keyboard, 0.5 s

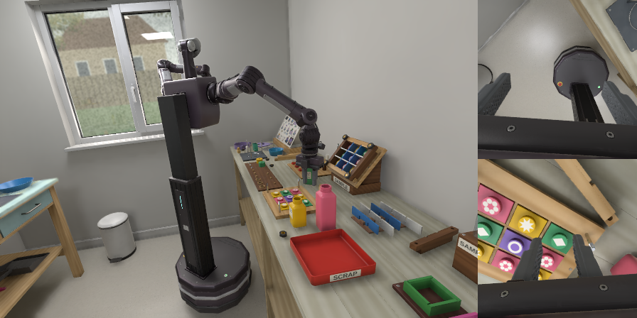R 271 442 986, -1 100 0, 68 1 -73, 36. L -238 146 1910, 0 100 0, 80 0 -60, 110. Base. Camera 552, -3 30 95, 99 10 0

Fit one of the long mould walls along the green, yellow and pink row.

R> d65 f5 w29 q32 L> a1
